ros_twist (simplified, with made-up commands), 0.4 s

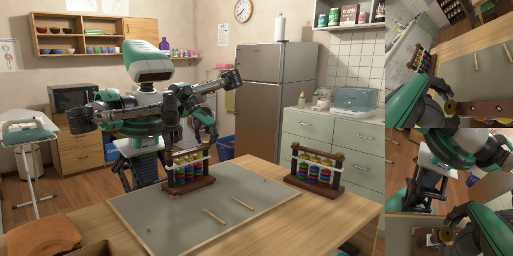R 438 -106 190, 0 1 -100, -85 53 1, 35, tips 15 22 124, 24 72 126, 6 72 125, -10 40 66, -22 39 59. L 438 72 189, 0 -2 -100, -88 -47 0, 36, tips 15 -21 124, 23 -72 126, 7 -72 125, -10 -41 66, -21 -39 59. Base. Camera 1298 -607 557, -78 56 -27, 59 81 -2

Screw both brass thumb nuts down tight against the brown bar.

right_twist: {linear: {x: -0.001, y: -0.001, z: 0.001}, angular: {x: 0.00, y: 0.01, z: 0.16}}
right_gripper: {position: 0.035}
right_thumb: {thumb_x: 0.000, thumb_y: 0.000, thumb_z: 0.000}
right_index: {index_x: 0.000, index_y: 0.000, index_z: 0.000}
right_middle: {middle_x: 0.000, middle_y: 0.000, middle_z: 0.000}
right_ring: {ring_x: 0.000, ring_y: 0.000, ring_z: 0.000}
right_little: {little_x: 0.000, little_y: 0.000, little_z: 0.000}
left_twist: {linear: {x: 0.000, y: -0.001, z: -0.001}, angular: {x: 0.00, y: 0.00, z: 0.17}}
left_gripper: {position: 0.036}
left_thumb: {thumb_x: 0.000, thumb_y: 0.000, thumb_z: 0.000}
left_index: {index_x: 0.000, index_y: 0.000, index_z: 0.000}
left_middle: {middle_x: 0.000, middle_y: 0.000, middle_z: 0.000}
left_ring: {ring_x: 0.000, ring_y: 0.000, ring_z: 0.000}
left_little: {little_x: 0.000, little_y: 0.000, little_z: 0.000}
cmd_vel: {linear: {x: 0.000, y: 0.000}, angular: {z: 0.000}}
